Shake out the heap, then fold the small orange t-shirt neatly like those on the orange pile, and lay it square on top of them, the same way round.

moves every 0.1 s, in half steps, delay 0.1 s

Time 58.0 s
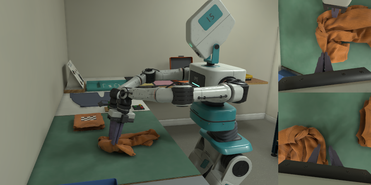C515 R461653566487599497482500598037e517569624 L471638517475596491582526550003e546562477

R500512500
R500500500
R500500500
hold
hold
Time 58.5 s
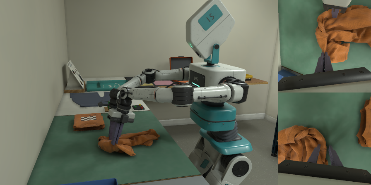C515 R461653566487599497482500598037e517570624 L471638517475596491582526550003e546562477

hold
hold
R500502500500500500483
hold
R500502500502500501500
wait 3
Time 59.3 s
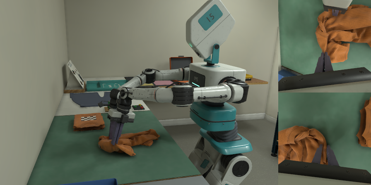C515 R461653566486599498482500598020e517570624 L471638517475596491582526550003e546562477

R500500500500500500480
hold
hold
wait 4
R502484504500498500500 L508488499501502496500
R504466505499496502500 L517472497501504491500
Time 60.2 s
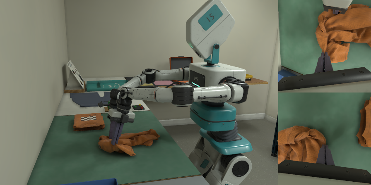C515 R461653566486599498482500598002e517570624 L471638517475596491582526550003e546562477

R507446507500494503500 L524456498501506488500
R510432510502492504500 L528446498501508488500
R511426513500490503500 L526438499501508496500
R512426514500490503500 L523436499500508503500
R516428512502488504500 L522436501498508506500e517464480
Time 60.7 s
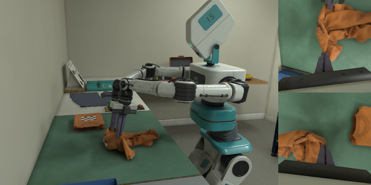C515 R463638569483599497475499597002e517560632 L477625517482598494587519545003e548556474

R521430512503486507500 L518436499498506506500e516464485
R522430514501486506500 L518436499498506506500e519466484
R522430514501486506500 L520436500498506506500e519468484
R522428514503486507500 L519436501498506506500e517472487
R522430514503486507500 L520438500498506506500e519472487
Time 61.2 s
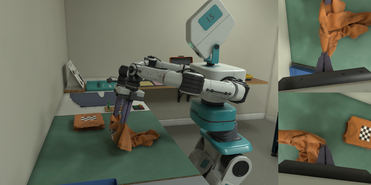C515 R468618572478597495463496593002e519549641 L483607517475597494588526539003e553547468

R523432512501484506500 L520438500498508506500e518474489
R523430512501484506500 L520436500500506507500e521470488
R523430512503486507500 L519436501500504507500
R522430511501486508500 L519436501500504507500
R522430511501486508500 L520438502500504510500
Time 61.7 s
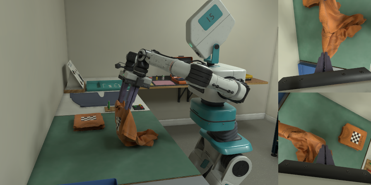C515 R475598576472596493451492587002e524540649 L488589517468594494588532534003e559539465

R521428508502486511500 L520438502500502510500
R521428508503486512500 L522436501500502510500
R521428508503488512500 L520436502500502510500
R521428508502488511500e524466515 L519438501500502510500
R521428508502486511500 L520436502500502510500
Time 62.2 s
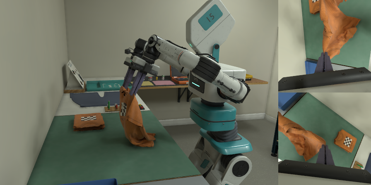C515 R481578578462592490441484579002e529532655 L494572517458591495586541532003e565533463

R521430508503486512500 L520436502500502510500e523472499
R522430506503488512500 L520436502500504510500e523472499
R522428506502488511500 L520436502500504510500e520476500
R522428506501486513500 L520436502500502510500e519476501
R521428508502486514500 L520436502500502510500e518476503
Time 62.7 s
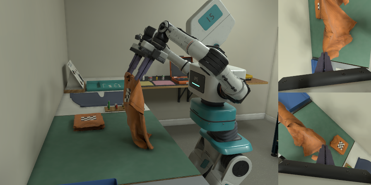C515 R487557580453587486434476571002e536524658 L500554518449586497582549529003e571526462

R521426508503488512500 L520436502500502510500e519478504
R522428506503488512500 L520436500500502510500e518478506
R522428506503486512500 L520436502500502510500e518478506
R521428508502486514500 L519436504500502510500e517478507
R521430508501488513500 L520438502500502510500e517480507
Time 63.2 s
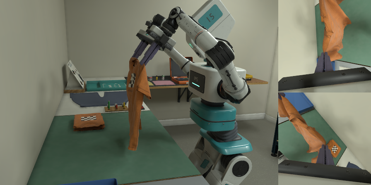C515 R493537582445581482429465561002e542518660 L506535519441581498577557528003e576520463

R516444505500490510500 L516450502500502507500e514484505
R513460502503492507500 L512466501498502506500
R504480501 L504482501
hold
R500500500 L499500502502500501500
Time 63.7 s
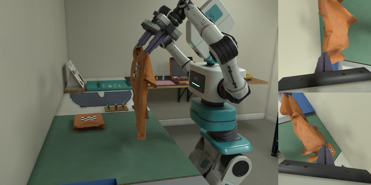C515 R497524584440577478427459554002e546514661 L509524519436577499574562526003e579516465

hold
hold
hold
hold
hold
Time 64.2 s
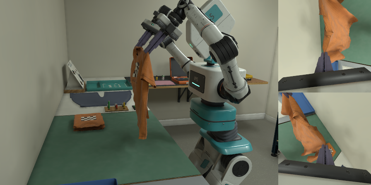C515 R497524584440577478427459554002e546514661 L509524519436576500574562526003e579516464

hold
hold
hold
hold
hold
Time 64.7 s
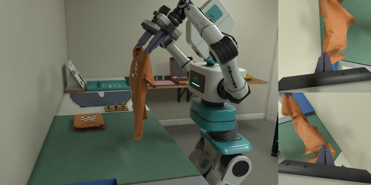C515 R497524584440577478427459554002e546514661 L509524519436576500574562526003e579516464

hold
hold
hold
hold
hold
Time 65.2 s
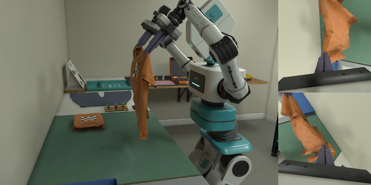C515 R497524584440577478427459555002e546514661 L509524519436576500574562526003e579516464

hold
hold
hold
hold
hold
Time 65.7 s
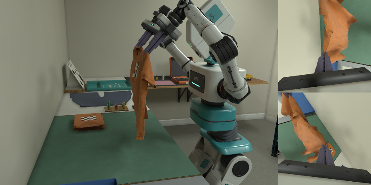C515 R497524584440577478427459555002e546514661 L509524519436576500574562526003e579516464

hold
L500500497
R499500504 L502500494
R499498509 L501498491
R498490513 L502490487
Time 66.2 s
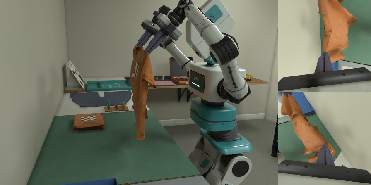C515 R497524584440577478427459555002e546514661 L509524518436576500574562526003e579516464

R491490513 L496490485
R460526503 L465526484
R440554494 L442554485
R493502500 L494502498
R556442511 L557440510e525466516
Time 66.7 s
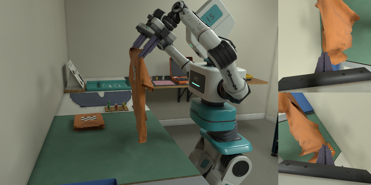C515 R489529585441578478427459554002e543518662 L502529514436577500574562527003e577520462

R525480506 L525480506e510488503
R454552491 L454552491e482526487
R472522494 L471522492e494506498
R546448509500500500500 L547450507e519472514
R547462510 L549462511e512484507
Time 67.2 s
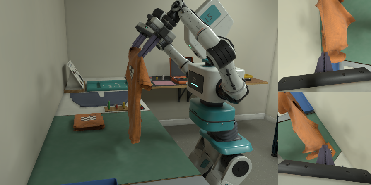C515 R491526586441578478426460554002e543517662 L504525515436577500574561527003e578518462

R488528499 L487528498e491516491
R469538495 L469538492e494514491
R506500502 L507500500
R534476507 L534476507
R519488504
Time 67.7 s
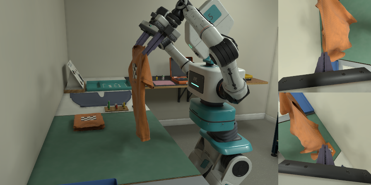C515 R496524586440576477427459555002e545516663 L509524516435576500574562526003e580517462

L494504498
hold
hold
hold
hold
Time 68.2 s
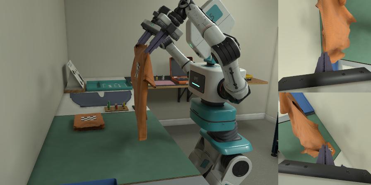C515 R497524587440576477427459555002e545516663 L510524516435576500574562526003e580517462

hold
hold
hold
hold
hold
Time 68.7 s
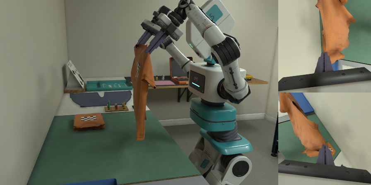C515 R497524587440576478427459555002e545516663 L510524516436576500574562526003e580517462

hold
hold
hold
hold
hold
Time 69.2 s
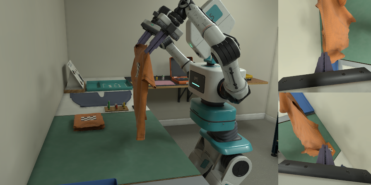C515 R497524587440577478427459555002e545516663 L510524516436576500574562526003e580517462

hold
hold
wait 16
R514500498498500496500 L514500498502500497500
R532500496495500494500e510494507 L532500496506502495500
R551500495493498490500e512494511 L550500492509504494500
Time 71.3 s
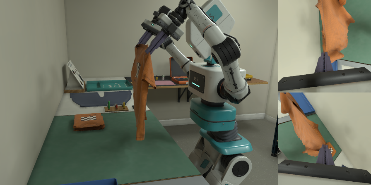C515 R499524586441577476426461555002e546515663 L512524516437578501575561527003e580517462

R563500491491498486500e510498510 L563502491511504491500
R566502491489498485500e510500510 L567504492513504489500e532510474
R566504491489496485500e509500511 L566504491513506489500e544506473
R567510492490496483500e507504515 L567510492514506488500e543510472
R566518494490496483500e504506515 L565516493514504488500e532520469
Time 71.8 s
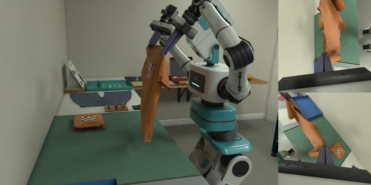C515 R516525584452581467421476556002e549515666 L529525514444581513581551530003e589519455

R562522493490494483500e503512520 L562524493515504486500e527528470
R562528493491494481500 L562528493515506486500e528532468
R562528493491494481500 L562528493515506486500
R559526494490494483500 L559526494515506486500
R548522495492496484500 L548520495511506488500
